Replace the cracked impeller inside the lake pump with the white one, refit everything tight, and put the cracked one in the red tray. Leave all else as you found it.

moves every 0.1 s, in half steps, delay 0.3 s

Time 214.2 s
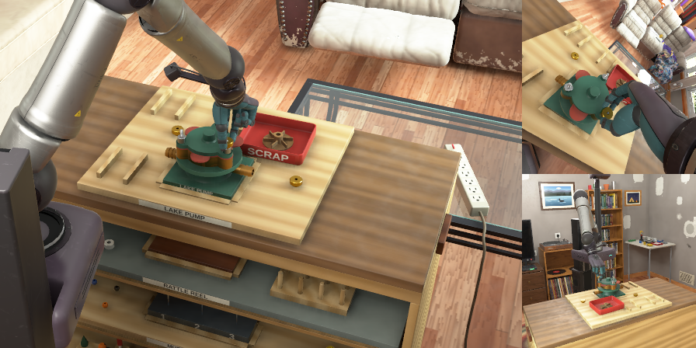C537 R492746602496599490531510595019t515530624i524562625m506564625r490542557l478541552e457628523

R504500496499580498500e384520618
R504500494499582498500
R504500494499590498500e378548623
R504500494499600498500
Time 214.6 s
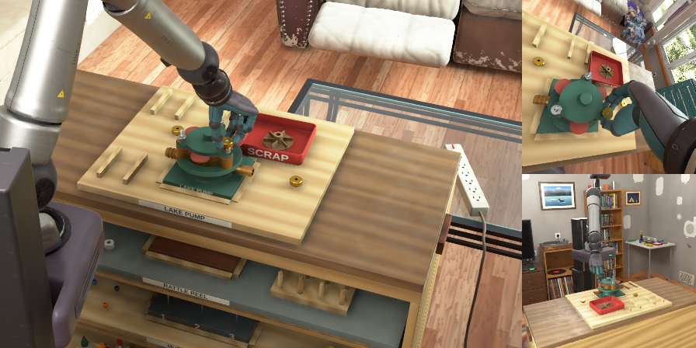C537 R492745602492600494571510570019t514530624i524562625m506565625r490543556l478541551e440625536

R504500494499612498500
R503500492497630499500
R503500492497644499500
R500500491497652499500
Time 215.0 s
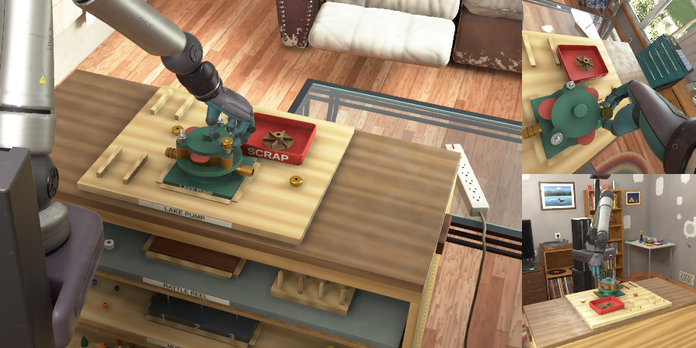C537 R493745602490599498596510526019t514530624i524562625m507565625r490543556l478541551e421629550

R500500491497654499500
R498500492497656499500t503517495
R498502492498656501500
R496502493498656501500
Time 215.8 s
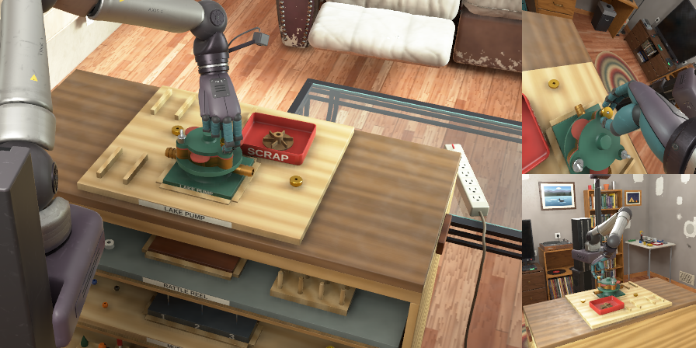C537 R493745602501600510517509402019t515530624i524563625m507565625r490543556l478541551e409658580

R496500496499562503500t500498500i500502500m500502500
Rt500497500i500504500m500504500
Rt500497500i500504500m500504500
Rm500502500
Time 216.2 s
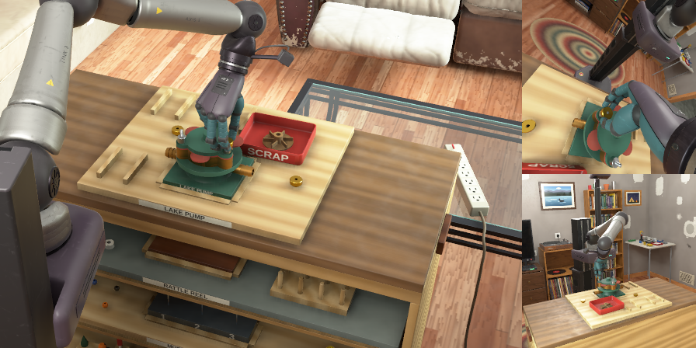C537 R493745602506600507447509416021t515529624i525563625m507566625r490543556l478541551e424665584

hold
hold
R503502496502454499500t500499500i500501500r500500503l500500503
R503502496502408499500i499502500r500499504l500499503
R501500497502370499500r500498507l501498506
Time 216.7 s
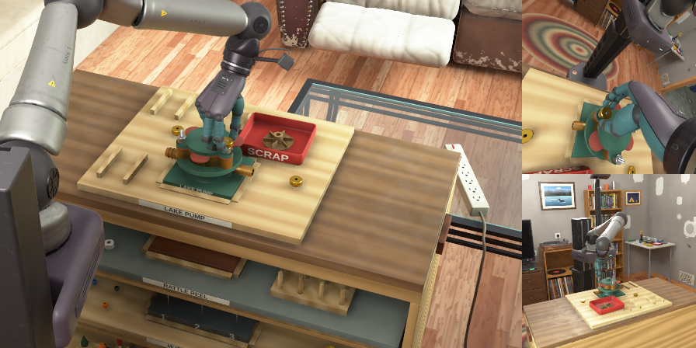C537 R493745602506600506440509420028t515526624i525567625m507570625r490543556l478541551e426665584

R498498496500356500500r500499504
R501498497500352500500r500501504l500500503
R501498497499350498500r500500502l500500502
R502498499499350498500r500500502
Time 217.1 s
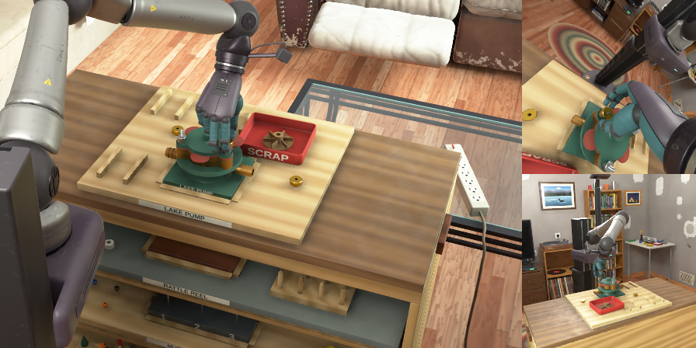C537 R493746602503600509474510404029t514525624i524569625m507569625r490542560l478540555e420663583

R502498499499350498500
R502500499499350498500t501499500r500499501l501500501
R502500499499350498500r500499501
R500500500502350499500
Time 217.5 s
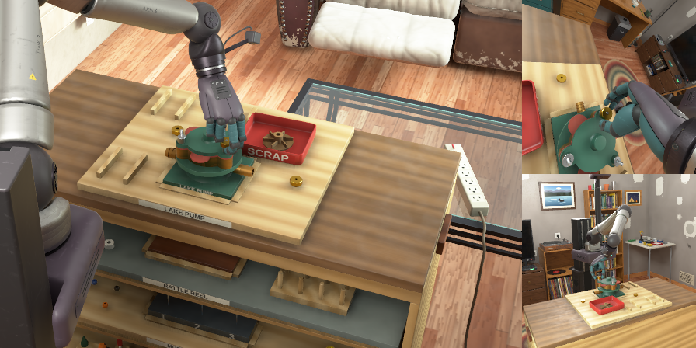C537 R493745602495599509554510416029t514525624i524569625m507569625r490541564l478539558e407653576

R500500500502354499500r500500501
R500498500502370499500r500500501
R500496500503390496500
R500496500504406498500e617472429
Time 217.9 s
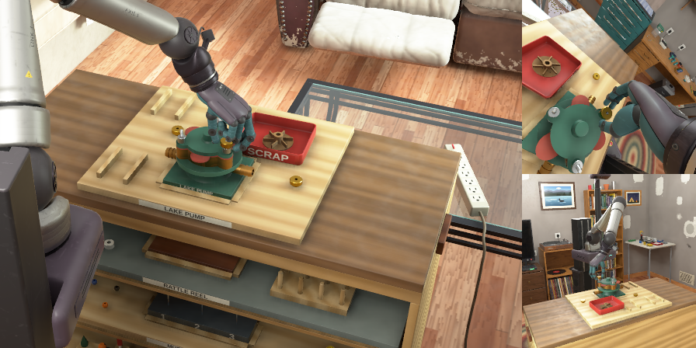C537 R493746602490599501598510484030t515524624i524569625m507569625r490540565l479539559e408638563

R499496498504414498500
R501496497502418499500e619496434
R503496496503420501500e617508435
R503496496503420501500
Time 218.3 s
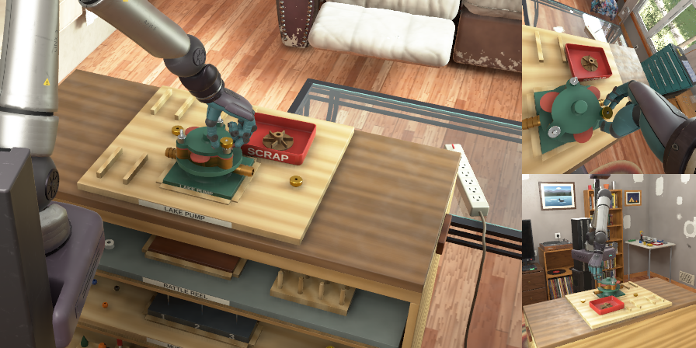C537 R493746602491599495587510549030t515524624i524569625m507569625r490540566l479539559e427627546

R501498497503414501500e612528447
R501498497503402501500
R499498498504390503500e617552457
R499498498504376503500
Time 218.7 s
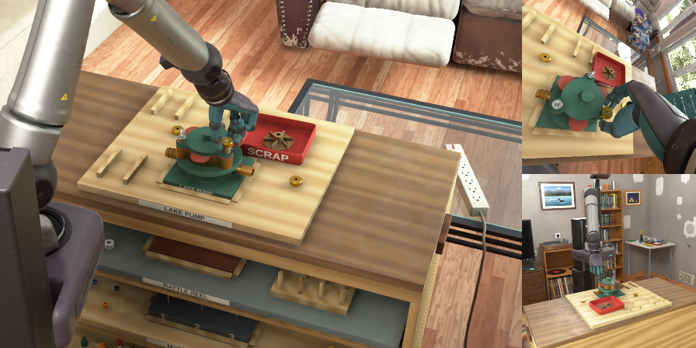C537 R493746602495599491556510582030t515524624i524569625m507569625r490540566l479539559e445625531

R498498496504364503500
R498498496504356503500
R499498494501354502500
R499500494501352502500
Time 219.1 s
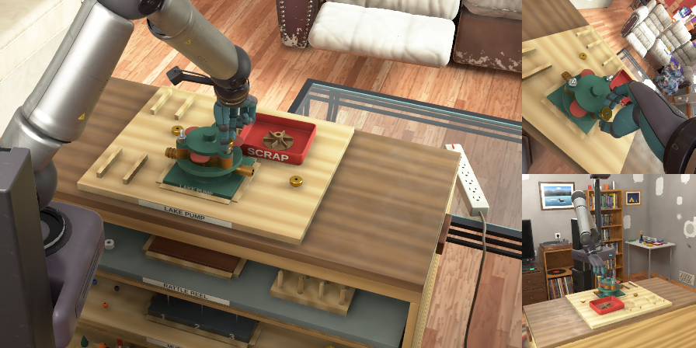C537 R493745602500599489501511599030t515524624i524569625m507569625r490540566l479539559e462631520

R500500491501352502500t500505500i500495500m500495500
R498502492501352502500
R498500492498364501500t500505500i500495500m500495500
R497500495498404501500t500501500i500499500m499500500
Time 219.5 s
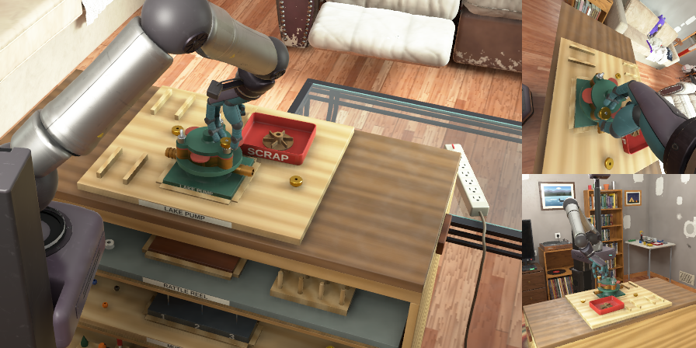C537 R493745602507600493428510569030t515524624i524569625m507569625r490540566l479539559e477642519

R498500496497460499500t500507498i499496499m499498499r500500498l500500499
R498500496500536500500t501513496i499493498m500495498r500500497l500500497
R498500496500598500500t501516495i499491497m500493497
R499500498500636500500t501509497i499494498m500496498r500500497
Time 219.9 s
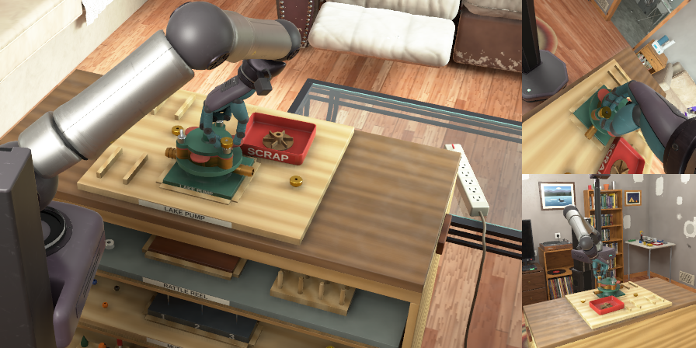C537 R493745602509600500400509499022t516528625i524566626m506565625r490540566l479539559e483653529

R499500498500652500500t502510497i499494498r500500497l501501498
R500500500500658500500t503512496i499493498m500495498l501501498
R500500500502660499500t504514496r500500497l501501498
R500500500502660499500l500500498
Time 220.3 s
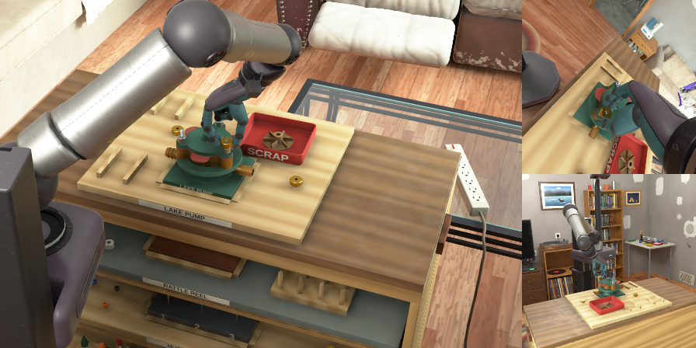C537 R493745602509600496406510534019t514530624i524565625m506564624r490540563l478539557e481648524

R501498497502656499500t503516495i499492498m500495498r500501497l500500498
R500498496502640499500l500500498
R500500496502620499500
R500500496504604498500t504516496r500501498l500501498
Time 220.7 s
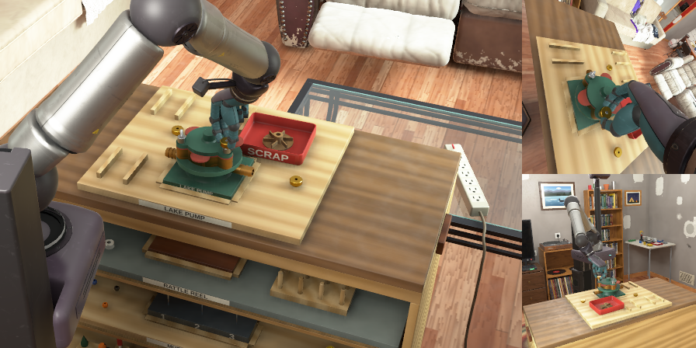C537 R493745602503599490467511594019t515530624i524564625m506563624r490540560l479540554e470636518

R501498497504574498500e417488588
R499498498504544498500
Rt505516495r499501499
hold
